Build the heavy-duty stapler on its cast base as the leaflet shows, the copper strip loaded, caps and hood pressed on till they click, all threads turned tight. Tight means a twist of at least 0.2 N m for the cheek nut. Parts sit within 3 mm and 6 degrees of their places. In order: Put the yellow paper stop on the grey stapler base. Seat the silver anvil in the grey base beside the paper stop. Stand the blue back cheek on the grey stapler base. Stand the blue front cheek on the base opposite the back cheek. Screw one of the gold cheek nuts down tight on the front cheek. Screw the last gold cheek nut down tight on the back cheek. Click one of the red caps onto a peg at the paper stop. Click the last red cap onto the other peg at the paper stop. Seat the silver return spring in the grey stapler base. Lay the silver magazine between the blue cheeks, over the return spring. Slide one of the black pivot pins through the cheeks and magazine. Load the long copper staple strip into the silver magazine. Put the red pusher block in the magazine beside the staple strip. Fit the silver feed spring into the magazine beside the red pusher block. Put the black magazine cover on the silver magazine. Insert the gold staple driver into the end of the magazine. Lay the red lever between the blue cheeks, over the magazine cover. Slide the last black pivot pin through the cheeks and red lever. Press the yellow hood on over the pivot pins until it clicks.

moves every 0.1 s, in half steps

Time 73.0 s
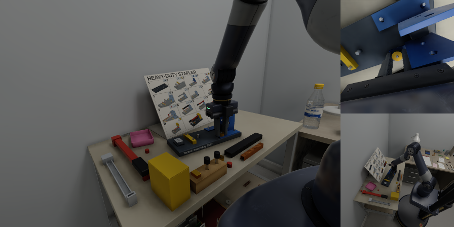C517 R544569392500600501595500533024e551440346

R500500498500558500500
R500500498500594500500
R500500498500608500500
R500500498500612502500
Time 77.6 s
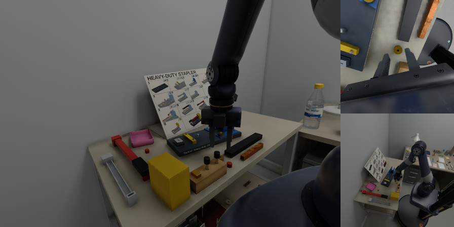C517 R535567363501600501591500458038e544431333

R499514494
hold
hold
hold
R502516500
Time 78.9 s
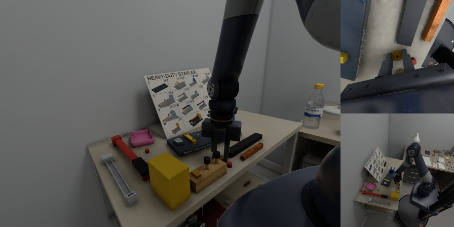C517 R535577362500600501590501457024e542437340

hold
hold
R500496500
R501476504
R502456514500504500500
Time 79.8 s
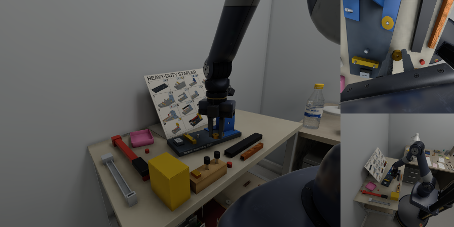C517 R535563380500600500583500445023e546432336

R504474612500524500500
R504480612500524500500
R505490604502522500500
R505500592502520500500
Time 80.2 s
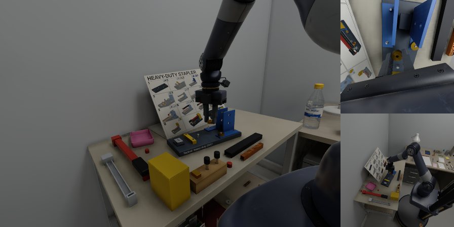C517 R536559401500600500574500432023e548439345

R502516559502514500500
R501530524
R501522504
hold
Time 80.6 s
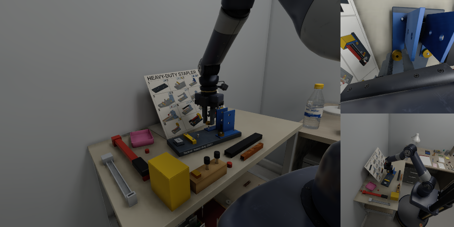C517 R536564410500600501569501428023e547446351

hold
hold
hold
R500502498
R500508498
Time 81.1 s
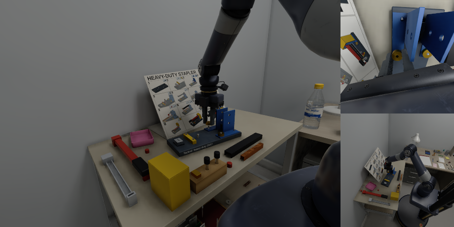C517 R536564410500600501569501428023e547446351

R500510498
R502508498
R502508498
R500508498
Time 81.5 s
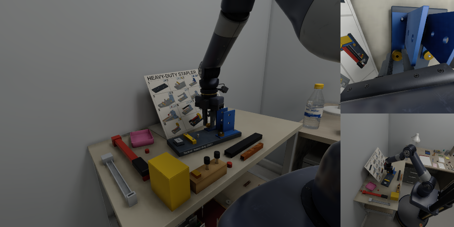C517 R536567410500600501569501428023e547447352

R500508500
R500508500
R502508498
R500498498
hold
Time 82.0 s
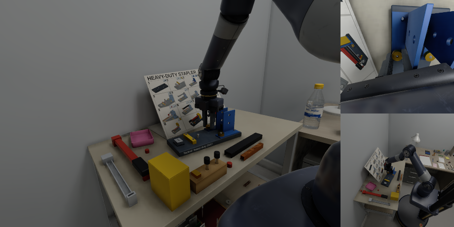C517 R536568410500600501569501428023e547448353

hold
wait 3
R502498498500512500500
R502498498500530500500
R502498498500562500500
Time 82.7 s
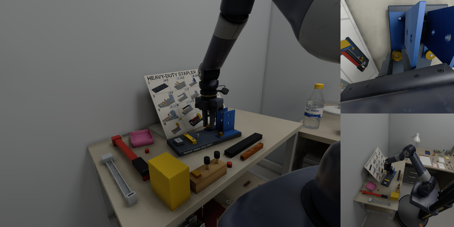C517 R536568410500600501565500424023e547448353

R502498498500594500500
R502498498500608500500
R500498498500610500500
R500498498500612500500
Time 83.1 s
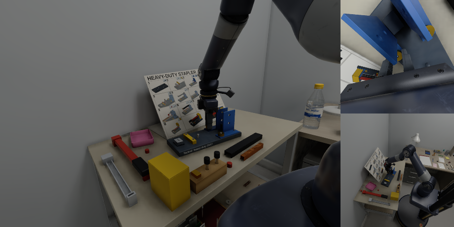C517 R536568410500600500500500400023e547448353

R500498498500610502500
R502498500500610502500
R502498500500604500500
R502498500500576500500
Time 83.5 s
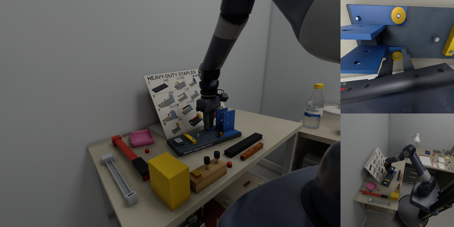C517 R536568410500600500427500432023e547448353

R502498500500536500510
R502498500500478500507
R500498498500426500500
R500498498500404500500
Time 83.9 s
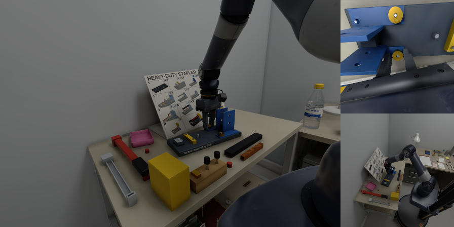C517 R536568410500600500428500431030e547448353

R500498498502400500500
R500500498502400500500
R502500498500402500500
R502500498500402500500
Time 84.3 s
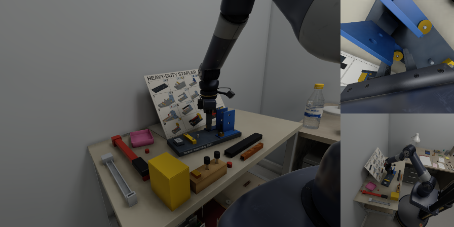C517 R536568410500600501494501400030e547448353

R500498498500400500500
R500498498500400500500
R500498498500410500470
hold
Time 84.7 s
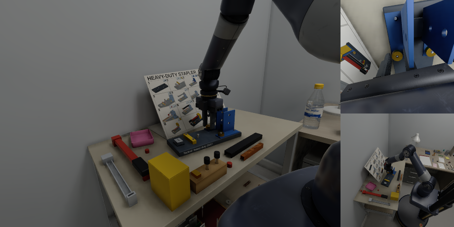C517 R536568410500600500562501422026e547448353

R502498498500508500500
R502498498500560500500
R502498498500594500500
R500498498500608500500
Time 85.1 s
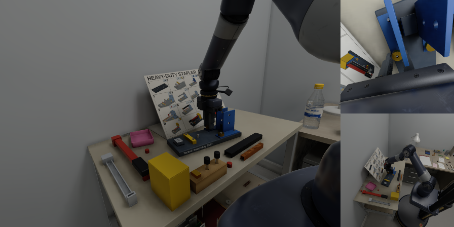C517 R536568410500600500531501405023e547448353

R500498498500610500500
R500498498500610500500
R500498500500610500500
R502498500500610500500
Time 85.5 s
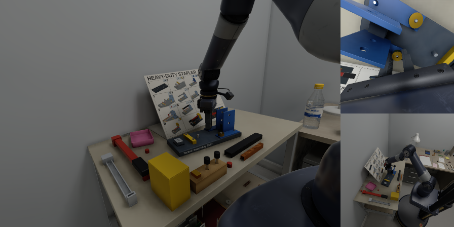C517 R536568410500600501450501413023e547448353

R502498500500604500500
R502498500500576500500
R502498500500538500510
R502498500500478500507
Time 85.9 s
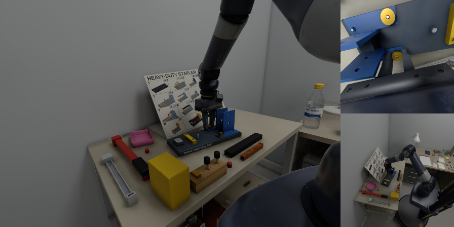C517 R536568410500600501412500453028e547448353

R500500498500426500500
R500500498500404500500
R500498498500400500500
R502498498500400500500
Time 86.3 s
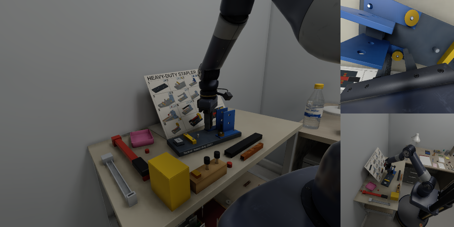C517 R536568410500600501458501409030e547448353

R502498498500400500500
R500500498500402500500
R500500498500400502500
R500498498500400502500
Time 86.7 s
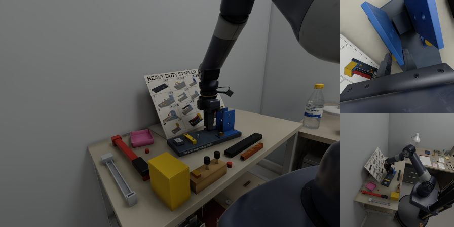C517 R536569410500600501522500403030e547448353

R502498498500410500469
hold
R500500498500508500500
R500500498500560500500
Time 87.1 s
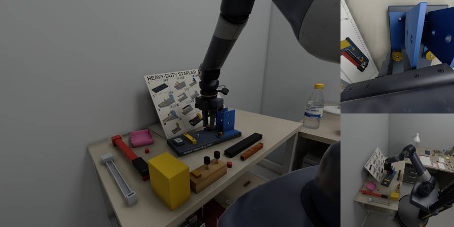C517 R536568410500600500562500421024e547448353

R500500498500594500500
R500500498500608500500
R500500498500612500500
R500498498500610500500
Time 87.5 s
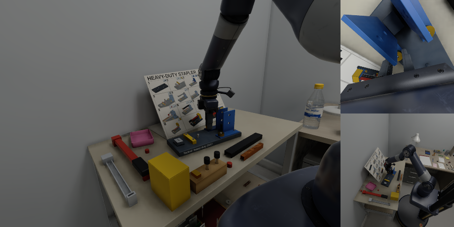C517 R537568410500600501490501401024e547448353

R500498500500610500500
R500498500500610500500
R500498500500604500500
R500498500500576502500
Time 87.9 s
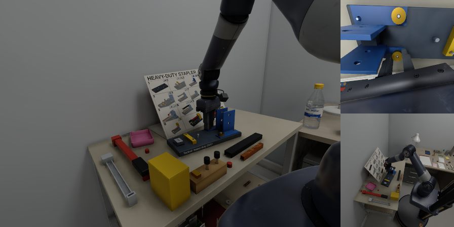C517 R536569409500600500421500439024e547448353

R500498500500538502510
R502498500500476500507
R502500500500426500500
R500500498502404500500
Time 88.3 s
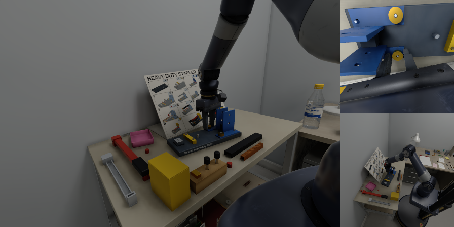C517 R536569410500600500428500431031e547449353

R500498498502402500500
R500498498500400500500
R500498498500400500500
R502500498500402500500
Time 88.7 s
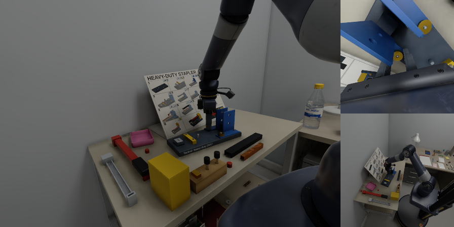C517 R536569410500600501485501401031e547448353

R502498498500400500500
R500500498500400500500
R500498498500410500469
R500498498500454500500
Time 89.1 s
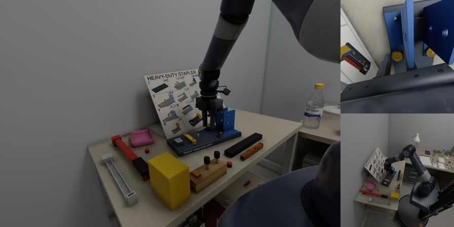C517 R536569410500600501562501422029e547448353

R502498500500508500500
R502498498500560500500
R502498498500594500500
R502498498500608500500
